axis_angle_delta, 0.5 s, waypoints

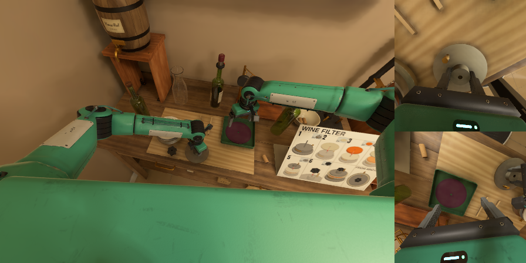R 570 -183 194, 0 0 -100, -36 93 0, 100. L 475 24 35, 0 0 -100, -80 -59 0, 44. Base. Head 3 58. Camera 126 3 801, 52 3 -85, 5 -100 0

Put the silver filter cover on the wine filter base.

right position: 0.0 0.0 0.0
left position: 0.1 0.0 6.5; rotation: 0.73 -0.68 -0.08 0.1; gripper: 3.4
base: 0.0 0.0 0.0
